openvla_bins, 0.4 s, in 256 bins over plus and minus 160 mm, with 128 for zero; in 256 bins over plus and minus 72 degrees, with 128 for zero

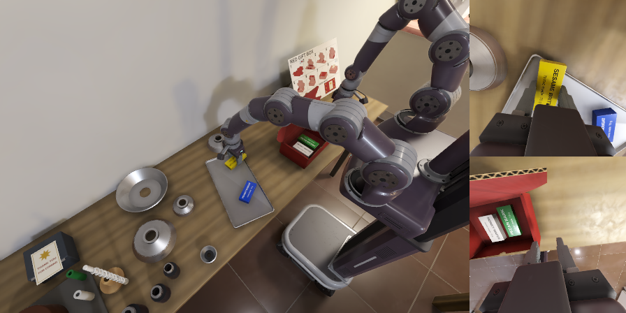R 488 -205 1029, 1 61 79, 71 -56 42, 36. L 3 11 1020, 9 55 83, 71 55 -44, 45. Base. Camera 844, -1 -61 -79

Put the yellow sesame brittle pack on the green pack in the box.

128 128 128 128 128 128 96 128 126 126 128 128 128 106 128 128 128
